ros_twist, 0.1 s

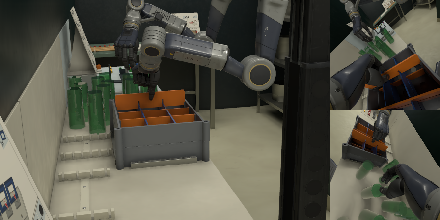R 466 -238 191, 0 0 -100, 42 91 0, 15, tips 15 32 124, 23 62 125, 6 62 125, -10 40 66, -22 39 59. L 434 26 140, 3 -16 -99, -5 99 -16, 0, tips 16 -40 124, 16 -54 125, 7 -45 63, -10 -43 56, -22 -42 51. Base. Camera 607 1367 475, -15 -95 -27, -99 17 -3

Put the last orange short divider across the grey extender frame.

right_twist: {linear: {x: 0.000, y: 0.000, z: 0.000}, angular: {x: 0.00, y: 0.00, z: 0.00}}
right_gripper: {position: 0.014}
right_thumb: {thumb_x: 0.000, thumb_y: 0.000, thumb_z: 0.000}
right_index: {index_x: 0.000, index_y: 0.000, index_z: 0.000}
right_middle: {middle_x: 0.000, middle_y: 0.000, middle_z: 0.000}
right_ring: {ring_x: 0.000, ring_y: 0.000, ring_z: 0.000}
right_little: {little_x: 0.000, little_y: 0.000, little_z: 0.000}
left_twist: {linear: {x: 0.000, y: -0.002, z: -0.078}, angular: {x: 0.00, y: 0.00, z: 0.00}}
left_gripper: {position: 0.000}
left_thumb: {thumb_x: 0.000, thumb_y: 0.000, thumb_z: 0.000}
left_index: {index_x: 0.000, index_y: 0.000, index_z: 0.000}
left_middle: {middle_x: 0.000, middle_y: 0.000, middle_z: 0.000}
left_ring: {ring_x: 0.000, ring_y: 0.000, ring_z: 0.000}
left_little: {little_x: 0.000, little_y: 0.000, little_z: 0.000}
cmd_vel: {linear: {x: 0.000, y: 0.000}, angular: {z: 0.00}}
